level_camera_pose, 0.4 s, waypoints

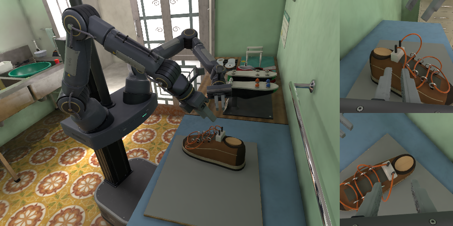R 92 427 635, 56 82 7, 48 -26 -84, 46. L 168 487 787, -14 31 -94, -98 8 17, 14. Base. Camera 672, -6 53 85, 99 11 0
R523607409556582507548474416046 L542622447486531406402508517014 B500500500

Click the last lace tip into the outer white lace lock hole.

R518604405559580515567464435046
